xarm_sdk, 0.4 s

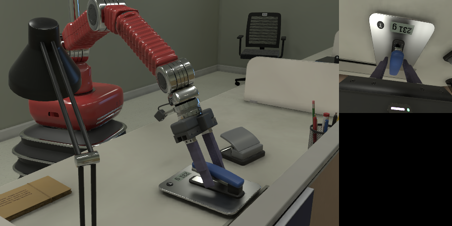R 760 -459 48, 44 -12 -89, 25 97 0, 55. Camera 977 -1303 502, -35 88 -31, 93 37 -1
arm.set_servo_cartesian([759.5, -458.8, 47.6, -179.9, 27.0, 165.3])
arm.set_gripper_position(362)

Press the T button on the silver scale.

arm.set_servo_cartesian([738.0, -452.8, 88.1, -179.9, 27.0, 165.3])
